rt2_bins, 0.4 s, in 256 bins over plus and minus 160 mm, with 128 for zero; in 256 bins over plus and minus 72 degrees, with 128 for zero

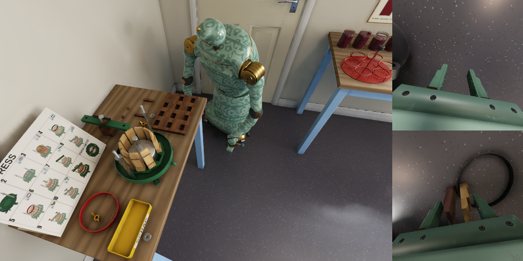R 275 -257 90, 0 0 -100, -4 -100 0, 68. L 301 230 123, 0 -1 -100, 95 31 0, 45. Base. Camera 1074 700 1628, -39 -45 -80, -70 72 -6

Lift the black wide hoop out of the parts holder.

0 128 128 127 128 128 129 126 128 128 128 128 128 128 151 128 128 128
